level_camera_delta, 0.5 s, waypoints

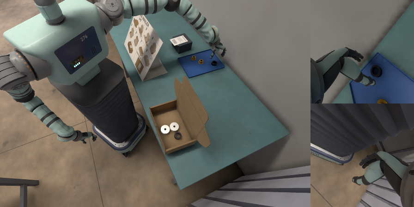R -469 977 281, -14 96 -26, 82 26 50, 39, tips 13 13 105, 18 65 106, 4 65 106. L 403 732 790, 0 100 0, -97 0 -25, 70, tips 13 2 105, 18 -81 106, 3 -80 106. Base. Camera 1589, -2 87 50, 100 3 0

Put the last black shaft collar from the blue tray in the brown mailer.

R500500500500500500499t500500500i500499500 L503538498500500500493t500496500i499503500m500504500 B500500500
